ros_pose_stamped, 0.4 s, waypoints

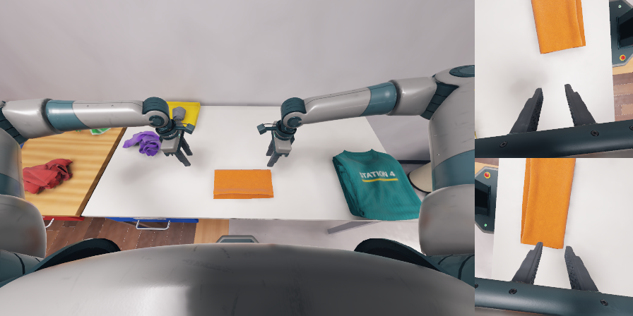R 492 -145 982, 0 10 -99, 100 -1 0, 44. L 495 211 984, 0 -10 -99, -100 1 0, 44. Base. Head 0 57. Camera 126 -6 1567, 54 0 -84, 0 -100 0
right_pose: {position: {x: 0.4925, y: -0.1448, z: 0.9825}, orientation: {x: -0.710, y: -0.702, z: -0.036, w: 0.037}}
right_gripper: {position: 0.0442}
left_pose: {position: {x: 0.4949, y: 0.2114, z: 0.9842}, orientation: {x: 0.704, y: -0.709, z: 0.037, w: 0.035}}
left_gripper: {position: 0.0437}
base: {forward: 0.0000, left: 0.0000, turn_left: 0.000}
head: {pan: 0.000, tilt: 1.000}

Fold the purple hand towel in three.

right_pose: {position: {x: 0.4924, y: -0.1421, z: 0.9830}, orientation: {x: -0.710, y: -0.702, z: -0.035, w: 0.035}}
left_pose: {position: {x: 0.4947, y: 0.2141, z: 0.9836}, orientation: {x: 0.704, y: -0.708, z: 0.038, w: 0.037}}
base: {forward: 0.0011, left: 0.0860, turn_left: -0.002}
